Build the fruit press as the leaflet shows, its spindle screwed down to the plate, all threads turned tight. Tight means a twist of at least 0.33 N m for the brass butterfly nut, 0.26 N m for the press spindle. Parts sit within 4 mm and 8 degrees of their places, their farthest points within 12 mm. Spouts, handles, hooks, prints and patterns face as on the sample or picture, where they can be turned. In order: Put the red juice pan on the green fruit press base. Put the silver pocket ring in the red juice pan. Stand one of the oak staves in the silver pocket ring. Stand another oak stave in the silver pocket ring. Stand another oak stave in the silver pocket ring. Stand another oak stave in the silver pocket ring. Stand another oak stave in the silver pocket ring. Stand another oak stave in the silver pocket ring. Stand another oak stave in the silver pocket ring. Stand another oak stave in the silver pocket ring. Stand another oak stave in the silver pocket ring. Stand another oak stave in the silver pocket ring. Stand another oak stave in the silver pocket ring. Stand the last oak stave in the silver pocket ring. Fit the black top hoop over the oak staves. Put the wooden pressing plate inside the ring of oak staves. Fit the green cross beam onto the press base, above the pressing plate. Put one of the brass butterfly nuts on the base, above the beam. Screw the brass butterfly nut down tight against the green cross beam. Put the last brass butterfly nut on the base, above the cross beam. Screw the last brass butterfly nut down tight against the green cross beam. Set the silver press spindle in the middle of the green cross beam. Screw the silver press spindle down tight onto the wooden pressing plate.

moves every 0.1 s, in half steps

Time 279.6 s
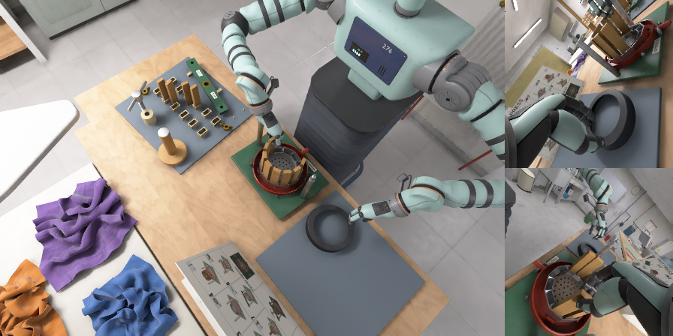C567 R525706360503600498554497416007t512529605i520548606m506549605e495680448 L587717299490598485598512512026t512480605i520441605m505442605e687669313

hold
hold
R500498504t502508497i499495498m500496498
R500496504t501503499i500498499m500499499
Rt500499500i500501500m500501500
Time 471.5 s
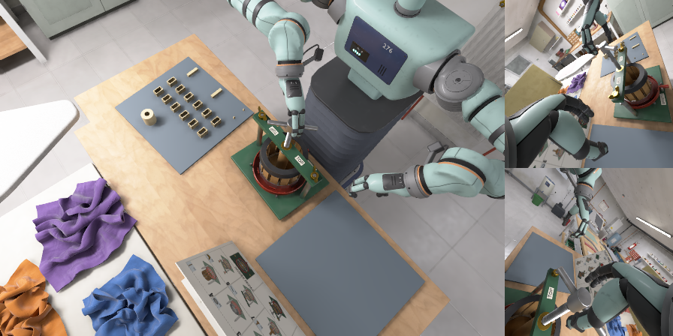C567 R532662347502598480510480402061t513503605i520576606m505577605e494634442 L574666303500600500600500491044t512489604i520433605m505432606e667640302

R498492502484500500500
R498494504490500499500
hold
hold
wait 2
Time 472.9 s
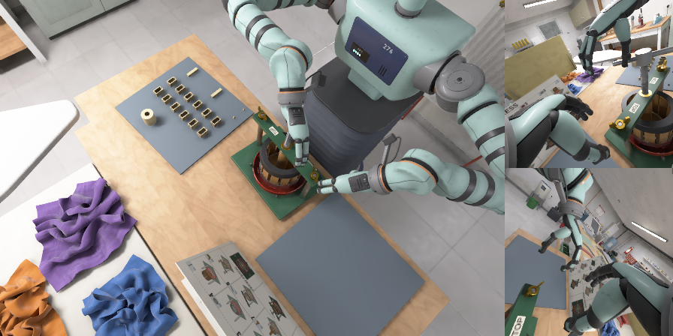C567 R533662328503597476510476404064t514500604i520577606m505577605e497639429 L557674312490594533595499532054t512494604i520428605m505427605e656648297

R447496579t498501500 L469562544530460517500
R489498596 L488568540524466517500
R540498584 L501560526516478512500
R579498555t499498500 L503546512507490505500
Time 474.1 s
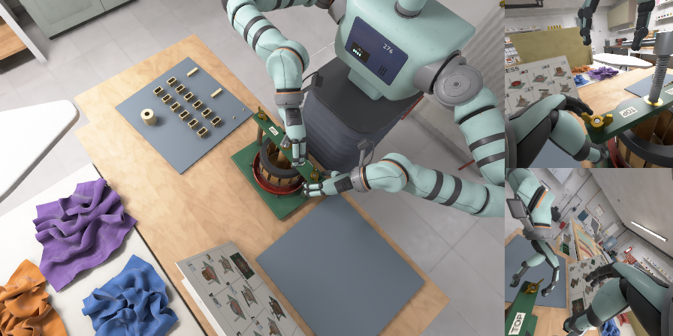C567 R529663329503597476510475404064t515500605i520577606m505577605e497640430 L551694321466582546581500559054t512494604i520428605m505427605e657659298

R455498584
R501498597t498500499
R549498579 L502496504
R584498547t499498499
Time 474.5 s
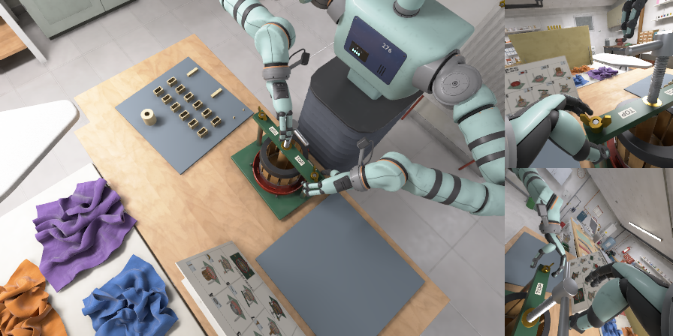C567 R528663347503597474510474404061t512503605i520577606m505577605e492639446 L551693322466582546581500559054t512494604i520428605m505427605e658659298

R588498492t500497500
R573498451t501497500
R542500461
Rt502501500
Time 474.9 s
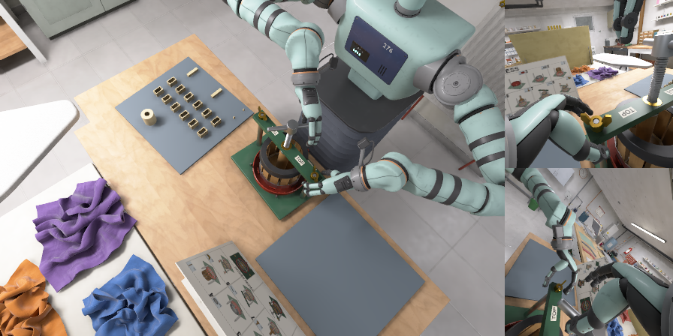C567 R543664342503597475510475404065t512500604i520577606m505577605e495637435 L551693321466582546581500559054t512494604i520428605m505427605e657659298

R500496504498500500500t501501500
hold
Rt500501500
hold
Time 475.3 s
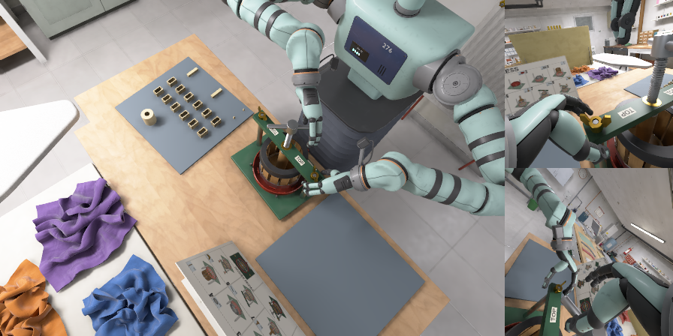C567 R542664342503597475510474404064t513500604i520577606m505577605e495637435 L551693322466582546581500559054t512494604i520428605m505427605e657659298

hold
R502498500
R500498500
hold
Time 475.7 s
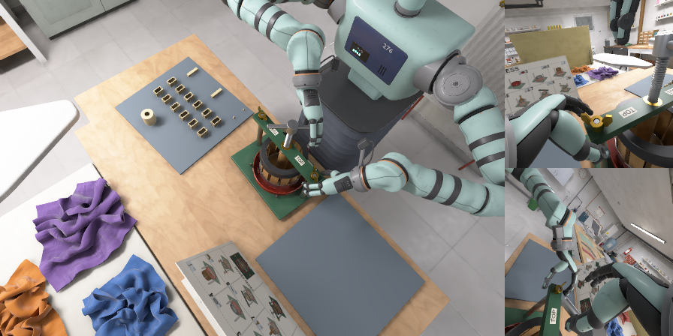C567 R543664341503597475510475404063t513501604i520577606m505577605e496637435 L551693321466582546581500559054t512494604i520428605m505427605e657659298

hold
R496498464 Lt500496500i500504500m500503500
R486498427 Lt500494500i500506500m500505500
R454500431 Lm500505500
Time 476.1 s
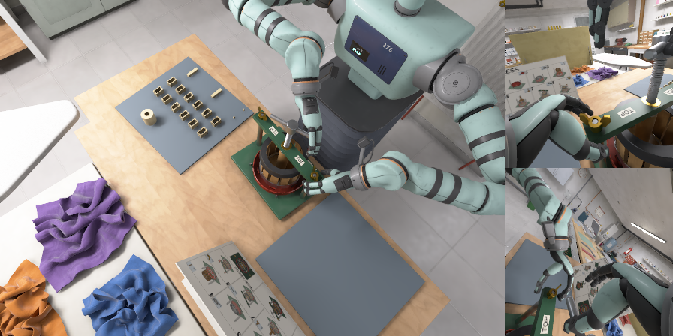C567 R541664334503597475510475404065t514499604i520577606m505577605e498638429 L551693322466582546581500559049t512492604i520431605m505429605e657659298

R423500459 Lt500495500i500505500m500505500
R415500512t498503501 Lt500496500i500505500m500505500
R426498561 Lt500496500i500505500m500505500
R466496592 Lt500496500i500504500m500505500
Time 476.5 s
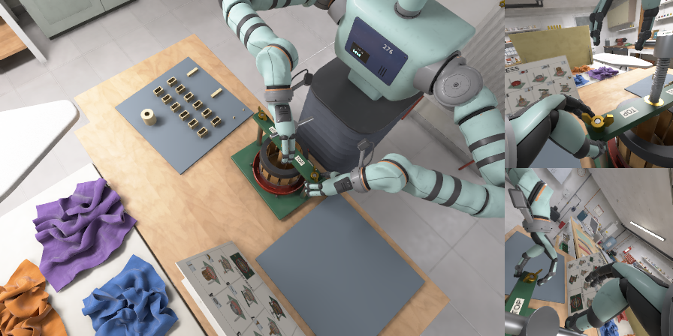C567 R526665331503597475510475404062t514502605i520577606m505577605e494641435 L551694321466582547581500559039t512487604i520436605m505435605e657659298

R513498597 Lt500501500i500505500m500505500
R561498572 Lm500505500
R590498534t500498499 Li499500500m500505500
R592500481t501497499 Lt501491499i499503499m500504498
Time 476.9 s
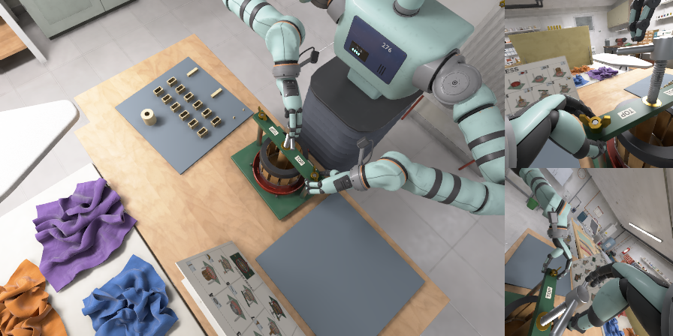C567 R534665348502597474510474404061t511503605i520577606m505577605e492639444 L551693322466582546581500559035t512487604i520440605m505440606e658659298

R576500441 Lt502474494i498511497m500511495
R531498418t502499500 Lt504461485i498519494m499518492
R484498413t502500500 Lt505460482i498520493m499520491
R438500437t502502500 Lt505460482i498522493m499522491
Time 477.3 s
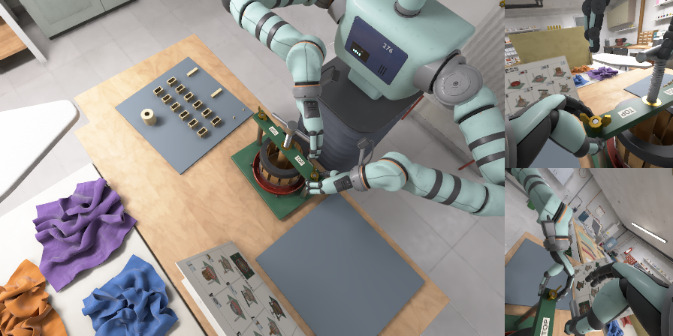C567 R542665334503597475510475404066t512498604i520577606m505577605e498639427 L551693322466582547581500559029t513483604i520441605m505441605e657659298

R410500474
R410498526t500503501
R432498570t499502501 Lt503460481m497521490
R478498593
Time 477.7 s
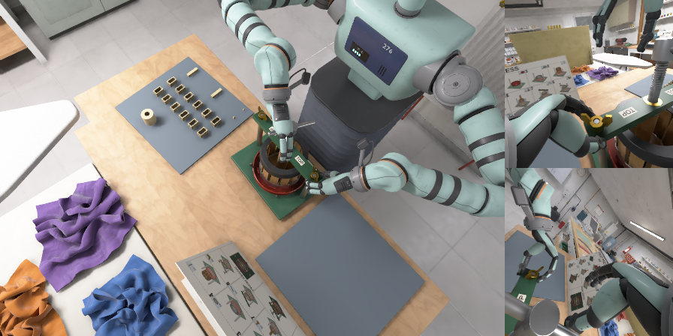C567 R524665335503597475510474404062t515502605i520577606m505577605e494642436 L551694321466582547581500559029t514483604i522442605m508442605e657659298

R527498594t498500500
R568498563
R593500523t499498499
R590498474
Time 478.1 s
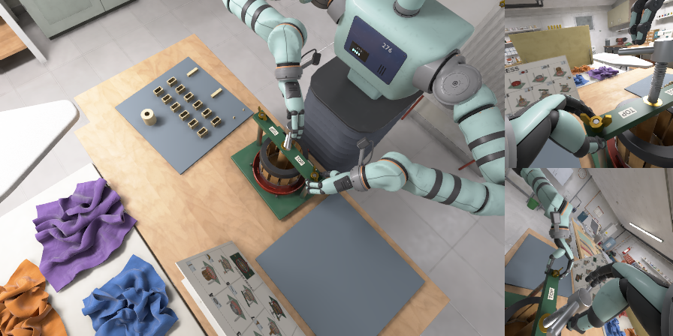C567 R536666348502597474510474404062t511502605i520577606m505577605e492639443 L551693322466582546581500559029t513483604i521442605m508442605e658659298

R565498434
R515500420t501500500
R471500427t502501500
R469498459
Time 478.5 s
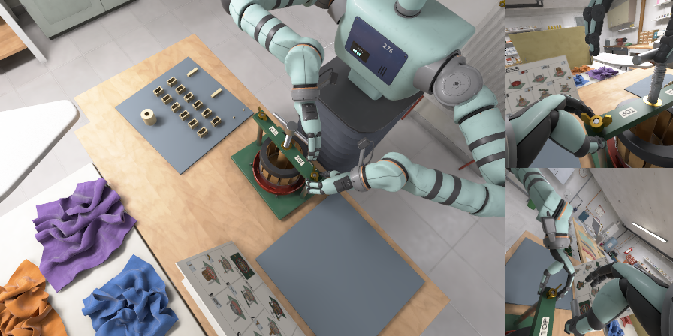C567 R540666332503597475510475404066t514498604i520577606m505577605e498640428 L551693322466582546581500559029t513483604i521441605m508442605e657659298

R486498487
Rt495505501
Rt493506501
R496498500t492508501
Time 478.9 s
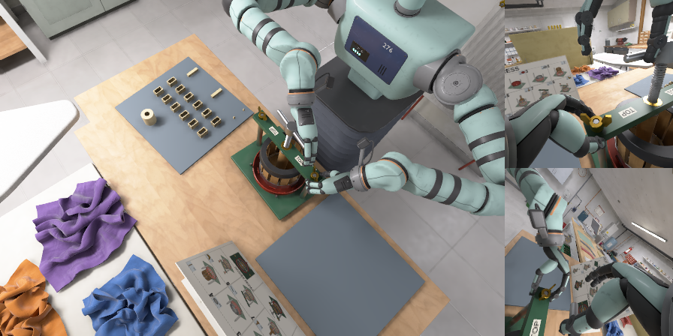C567 R539666330503597475510475404069t518495604i520577606m505577605e498640427 L551693322466582546581500559029t513483604i521441605m508441605e657659298

R492498503t492510501
R488498503t491512501
R484498502t490512500
R484500502t489512500
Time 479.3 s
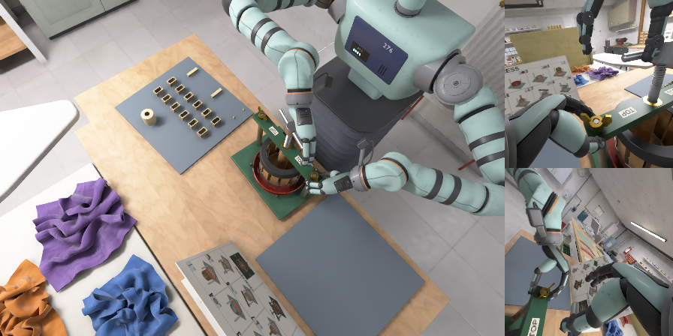C567 R538666330503597475509475404067t518497604i520577606m505577605e498640428 L551693322466582546581500559029t513483604i521441605m508441605e657660298

R482500504t487512500
R498498502500500500500t485512500 L498498502500500500500
Rt483512500
Rt483512499 Lt505460481i496522492
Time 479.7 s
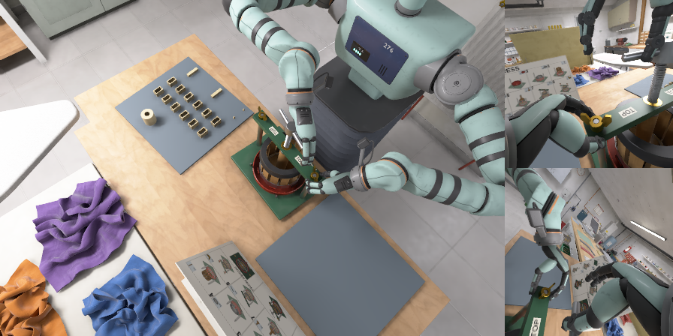C567 R538666331503597475508475403065t517499604i520577606m505577605e498640428 L551693322466582546581500559029t513482604i521441605m508441605e657660298

hold
Rt484513499
R492498501
R492498501498496502500t483513499
R500496496490496503500t483514498
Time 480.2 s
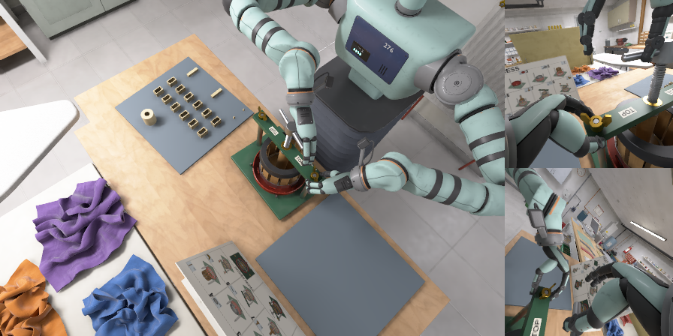C567 R539666331503597474509474404065t515499604i520577606m505577605e498640428 L551693322466582546581500559029t514482604i521441605m508441605e657660298

R509494489482496502500
R500494482484496502500
R482496480490496503500t487517499
R478498484t487519499
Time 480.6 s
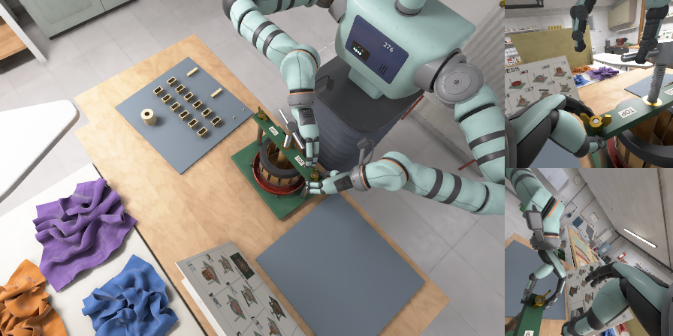C567 R540665328503594466510466406070t514495604i520577606m505577605e498643427 L551693322466582546581500559029t513482604i521441605m507441605e657660298

R483498488
R485500490t482524498
Rt482526498
Rt481528498
Rt481529497
Rt484521499m501498500 Lt504465485i497519493m497519492
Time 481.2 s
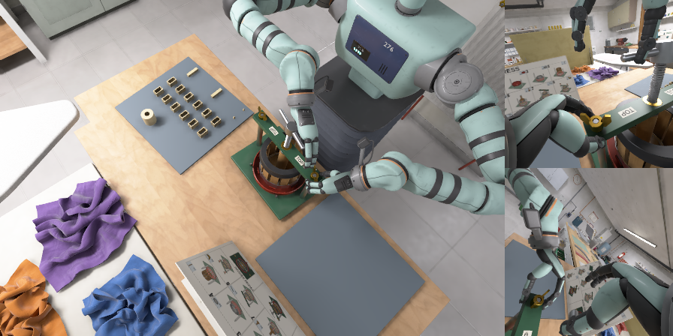C567 R539665328503594466509466406069t517495604i520577606m505577605e498644427 L551693322466582546581500559029t513482604i521441605m507441605e657660298

R491500493t492513501i500497500m501495500 Lt501484496i499508498m498508497
R498498496t495510501 L498496500t500501500i501500500m501500500
R504498500t495509501m500495500 Li501499500m501499500
R509496505498498500500t495508501i500497500 L500494500t501501500i500498500m501499500
